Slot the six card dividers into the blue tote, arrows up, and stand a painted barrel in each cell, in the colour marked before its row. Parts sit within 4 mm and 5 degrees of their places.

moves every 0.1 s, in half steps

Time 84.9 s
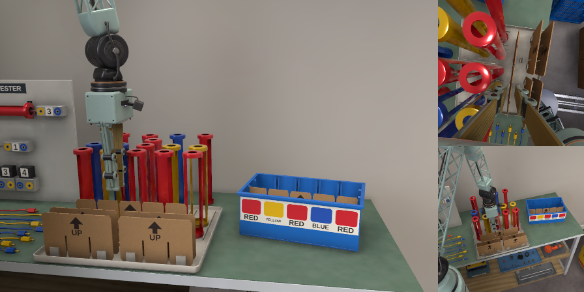C512 R429580518500600500484500401023e402383496

R500544500
R500552500
R500554500
R500548500
R500536500
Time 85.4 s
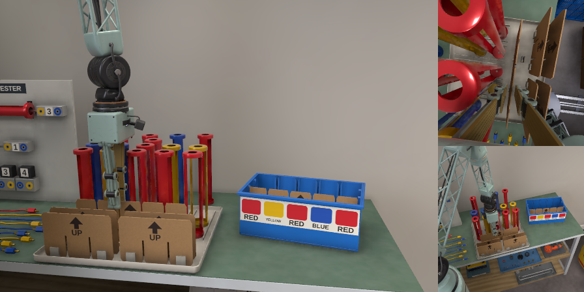C512 R429594518500600500484500401023e410393503

R498524499
R500510500
hold
R500500500
R500500500500500500477
hold
R500500500
hold
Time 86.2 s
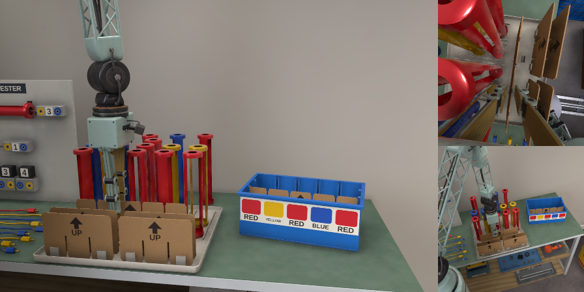C512 R429596518500600500484500401023e412395504

hold
hold
hold
hold
hold
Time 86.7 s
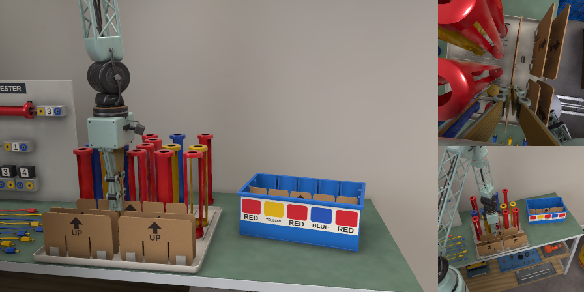C512 R429596518500600500484500401002e412395504

hold
R500498500
R500486500
R500470500
R498440499
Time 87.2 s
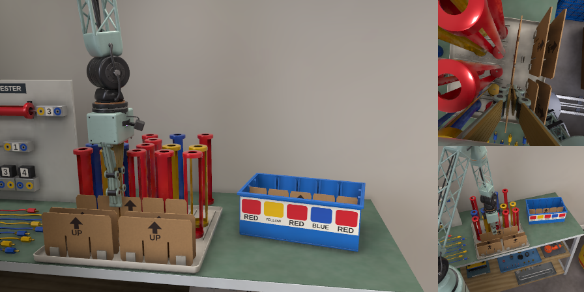C512 R429592518500600500484500401002e411393503

R501416498
R504398498
R512394497
R525394494
R537396491499502502500
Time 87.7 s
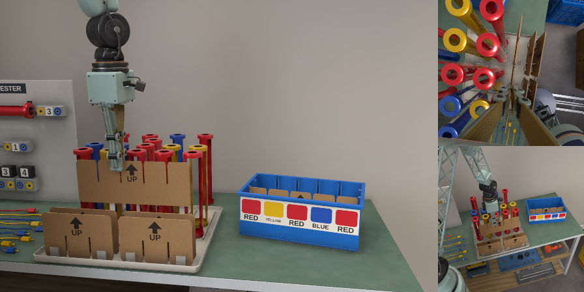C512 R432565517501600501484501401002e395375488

R551404486
R565414482497504500500
R578424477
R588434477498504499500
R595444478498504496500
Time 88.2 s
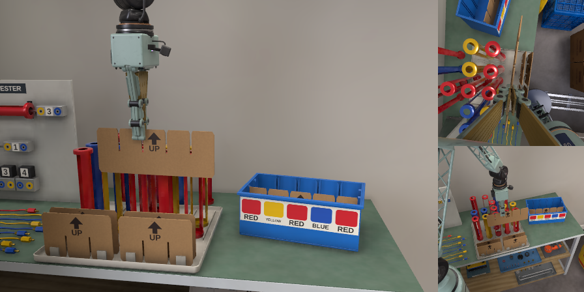C512 R451544512499600501481500402002e389367474

R600450481498504496500
R603454491498504496500
R605458498498504496500
R606466506498506496500
R609470513499506494500
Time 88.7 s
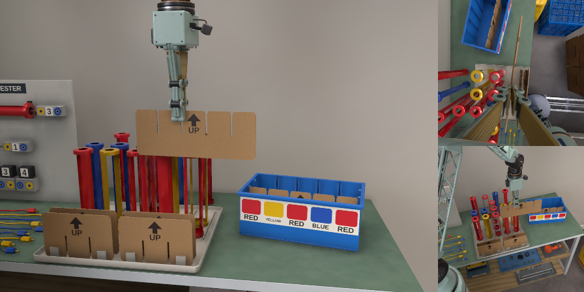C512 R477533511500600499477500403002e397370470

R611476523499504494500
R608482530499504494500
R609488539499506494500
R605492543
R603496549500504493500
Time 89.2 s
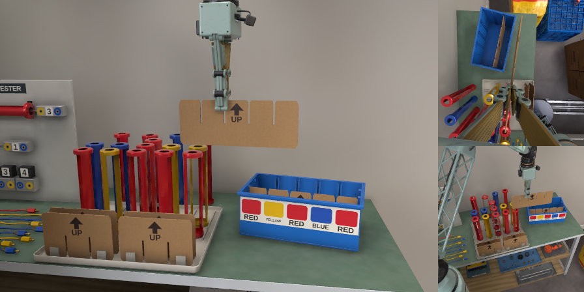C512 R504528519501600498474498404002e411381475

R603502554502504494500
R600504557502506494500
R600504557
R599504558502504494500
R599508558500504493500
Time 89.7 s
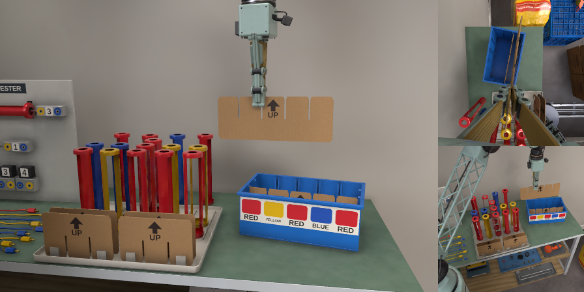C512 R529528534502600498469498405002e428398485

R597520557500506493500
R594532555
R585554547502504494500
R572574540
R551592529502502494500
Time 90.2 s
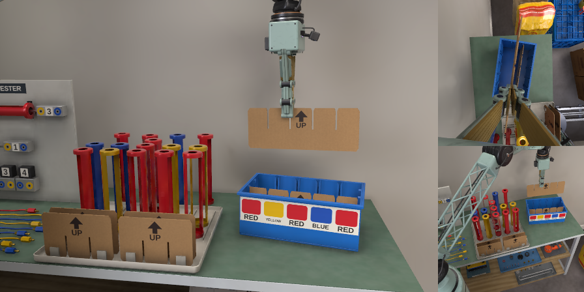C512 R550540546503600497466498406002e445423495

R534600518
R517592508
R508576503
R500550500502500497500
R500530500
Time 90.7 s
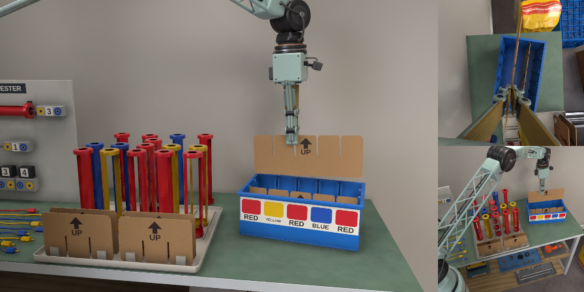C512 R553558548505600498465500406002e450434498

R500514500
R500508500
hold
hold
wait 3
R501510498
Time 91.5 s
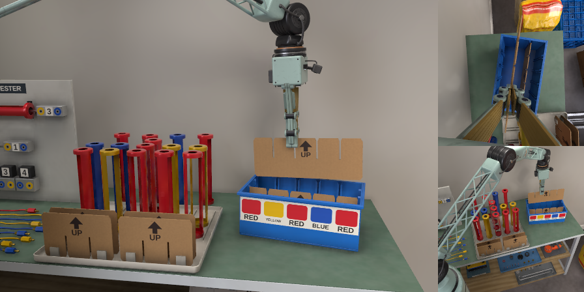C512 R553560548505600498465500406002e450435498

R501522498
R503532500
R499530502
R493522502
R489516504
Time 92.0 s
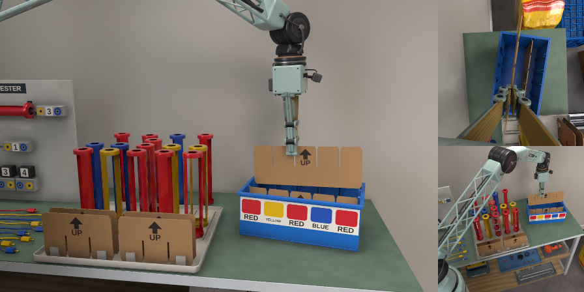C512 R553566548505600498465500406002e451437499

R493514502
R497520500
R504530498501500506500
R507540498502500507500
R508558496504500508500
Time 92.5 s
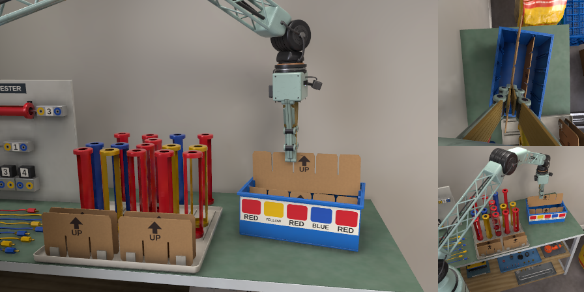C512 R553572548502600499465500406002e454442499

R504570498504500505500
R504572498
R503572500
R500560500
R500544500
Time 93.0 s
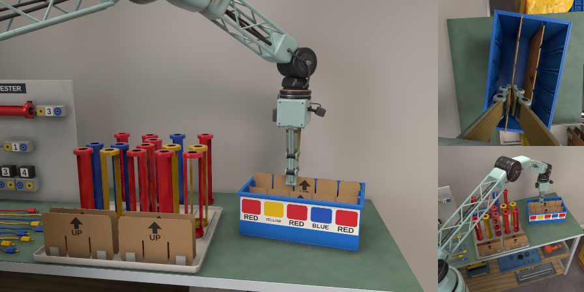C512 R553590548499600500466500406002e459454500

R500532500
R500520500500500500517
R500510500
hold
hold
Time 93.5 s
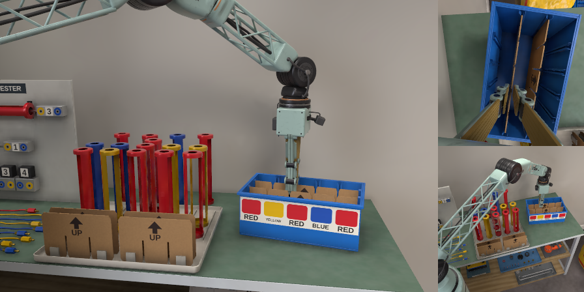C512 R553595547500600500465500406020e460457500

hold
hold
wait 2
R500488500
R500472500
R498448499
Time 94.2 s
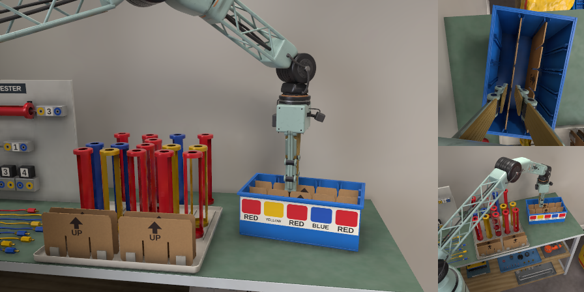C512 R553591547500600500465500406023e459455500

R496438495
R484446485
R469466471500500503500
R450482454501498506500
R434490439502496507500
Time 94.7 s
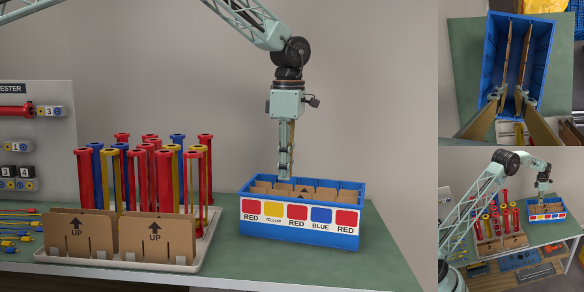C512 R546582540499600501466500406023e455441496

R420494431501496508500
R415496427500496510500
R412496430500496510500
R410496433500496510500
R409494438499496512500
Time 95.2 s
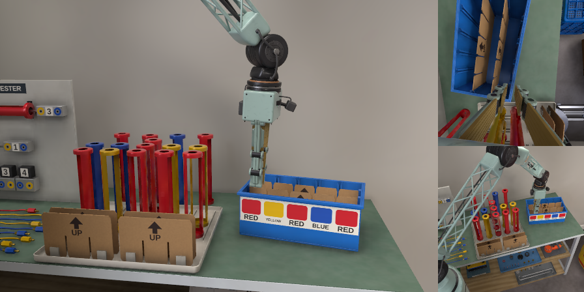C512 R523580522494600503470501405023e447420486

R407496441499496512500
R405496442499496512500
R400496446500496513500
R399496450500496513500
R400496453499496512500
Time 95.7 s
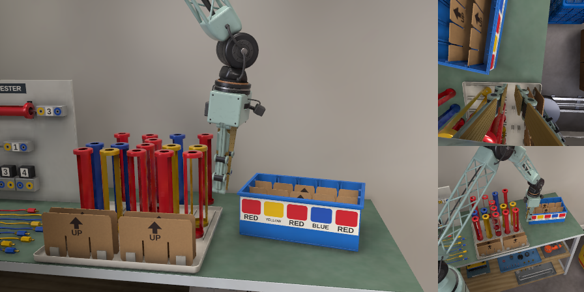C512 R498580508488599504473501404023e439406478

R399494458499496512500
R398496459500496513500
R395496462500494513500
R393496468501494511500
R394496474500496510500
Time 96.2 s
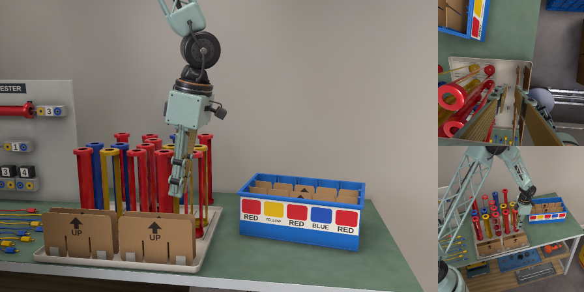C512 R471578499482598505477501403023e430395473

R391498477499496512500
R392496480500496513500
R389496483501496511500
R390496486501496511500
R389496490501494511500
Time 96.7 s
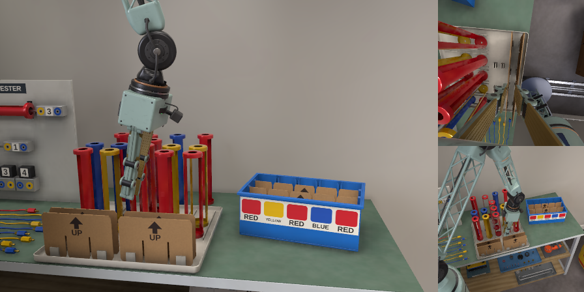C512 R442577494476597506480501402023e422387472

R391496494500494513500
R391496497
R398498502500496510500
R406498504501496511500
R428504502
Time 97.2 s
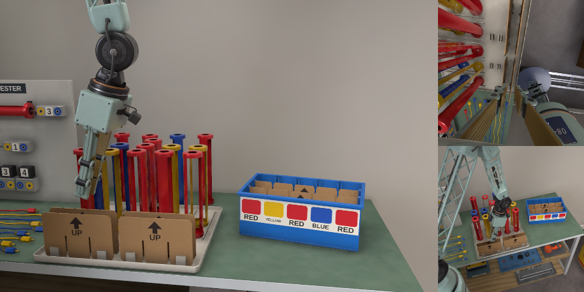C512 R416577493470595505484500401023e414382475

R448510503
R470514502501498506500
R488516503
R497514500
hold
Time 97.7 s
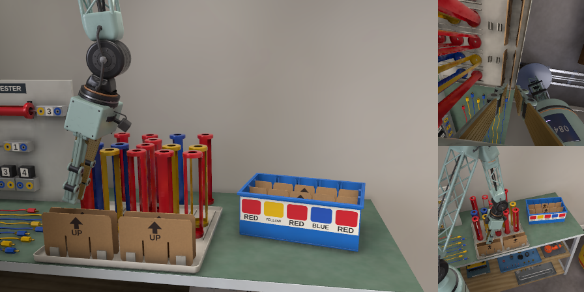C512 R410580493467594505485500401023e415384478

R500502500
hold
hold
hold
R502510501
R503524500
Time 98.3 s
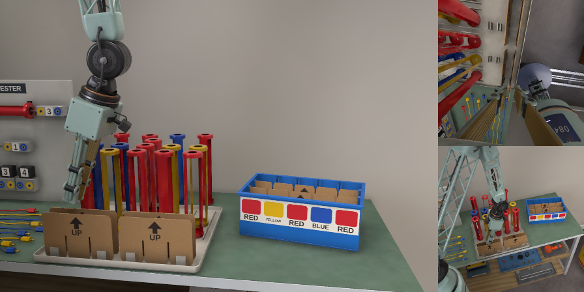C512 R410581493467594505484500401023e416385479

R503542500
R504552498
R503554500
R503548500
R500536500
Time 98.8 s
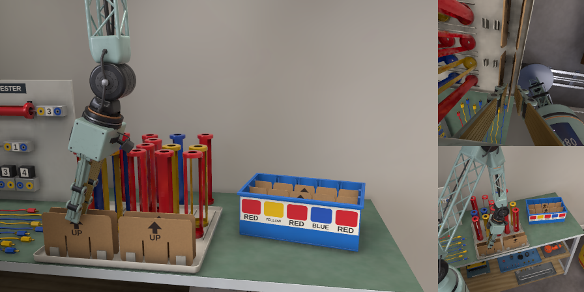C512 R411593493466594505485500401023e427396483

R500522500
R500510500
hold
hold
R500500500500500500477
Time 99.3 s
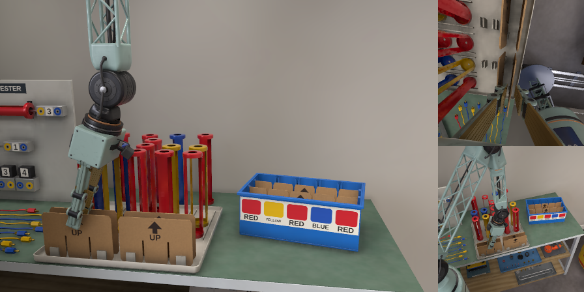C512 R411596493467594505485500401023e429399484

hold
hold
hold
hold
hold
R500498500
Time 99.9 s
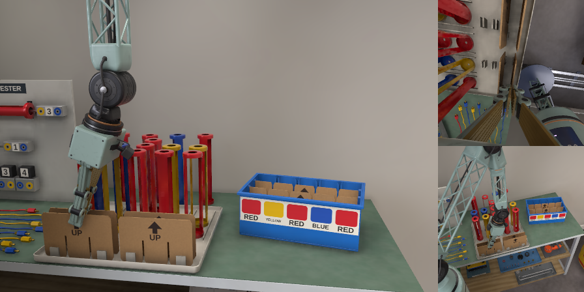C512 R411596493467594505485500401001e429399484

R500486500
R500470500
R499440502
R499418502
R498400499
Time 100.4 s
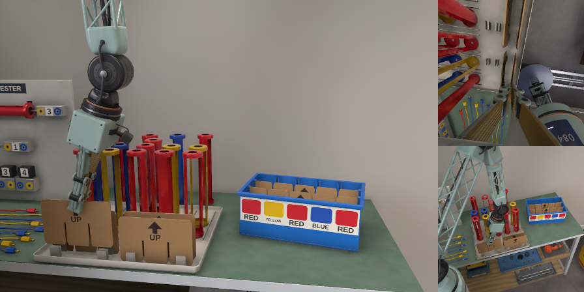C512 R411585494468595505484500401001e420389480

R500394500
R501398498
R503410500500502503500
R518434499500506503500
R534456498499510504500
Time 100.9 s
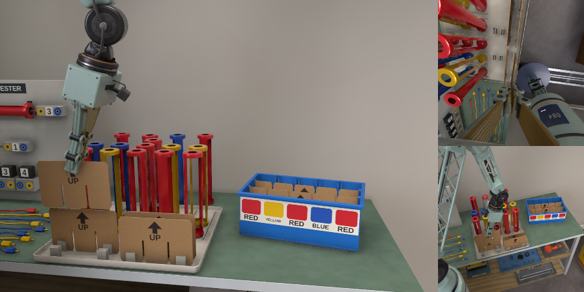C512 R411562493469595506483501401001e400371469

R562478498499516504500
R585494497499522502500
R602500495500528500500
R609502496501532498500
R612502495500532497500
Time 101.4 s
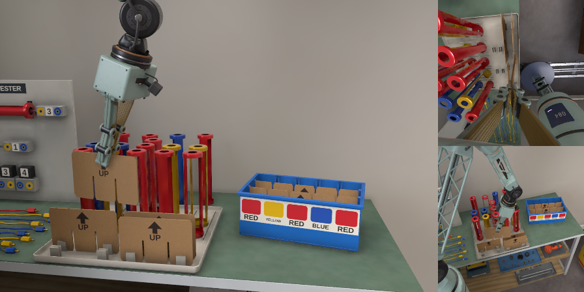C512 R433557492468594512463499407001e408374463

R614502497500532497500
R612502495500532497500
R613502494501532496500
R612502495501532496500
R612502498501532496500
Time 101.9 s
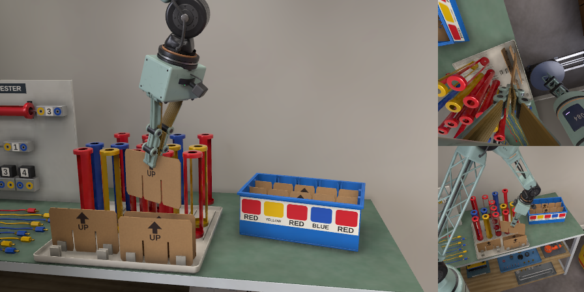C512 R462558491472594520438499421001e420382457

R614502499501532496500
R613502501501534496500
R612502505501534496500
R612502508501534496500
R613502514501532496500
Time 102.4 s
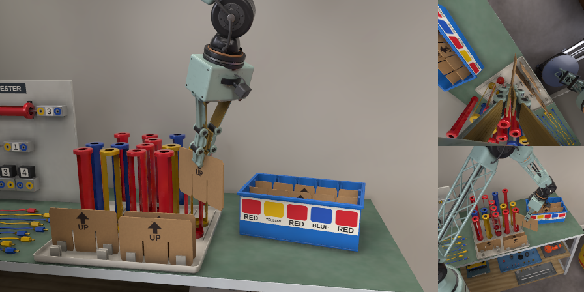C512 R491558492479594527419498442001e432391453

R611502517501534496500
R611502520499534494500
R611502523501534496500
R610502527502534494500
R610502531502534494500
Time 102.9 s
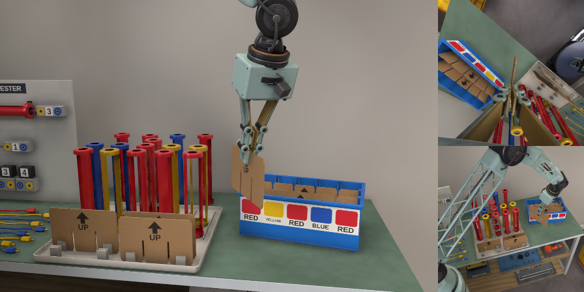C512 R520558497487594531405497468001e442402454

R608500537502534494500
R607502542502534494500
R605502543502534494500
R603502546502534494500
R602502551502532494500
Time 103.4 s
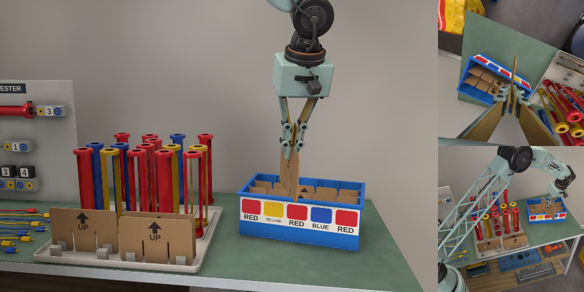C512 R544557506496594533400498493001e452415459

R601504555502532494500
R600502557502532494500
R597502557502532494500
R590502557502530494500
R581504552502528494500
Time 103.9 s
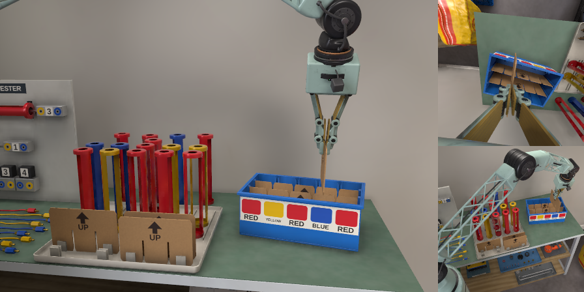C512 R571558521505595532403498523001e461433467

R565508543502522494500
R547514531502516494500
R527518518
R511516509502504497500
R503512502
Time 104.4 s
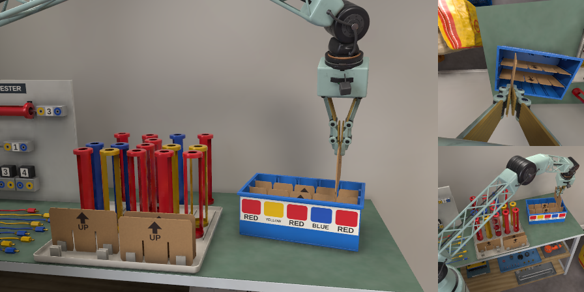C512 R582560527511594531406500534001e465443471

R502508501501502498500
hold
R499502502
hold
hold
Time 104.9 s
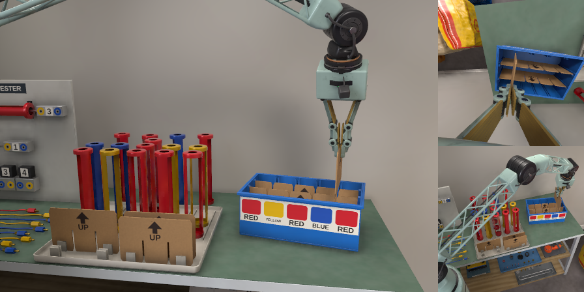C512 R582562527512594531406500535001e465442471

hold
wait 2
R498504499
R497508498
R498518499
R500524500
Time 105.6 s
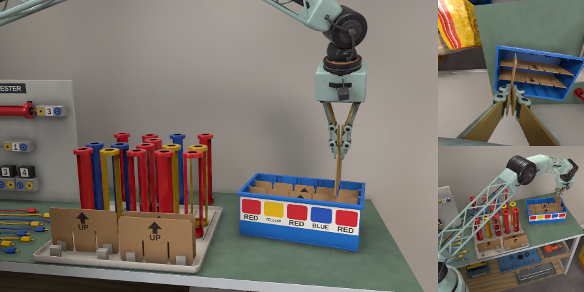C512 R582563527512594531406500535001e465443471

R500536500
R500546500
R500562500
R500576500
R500584500
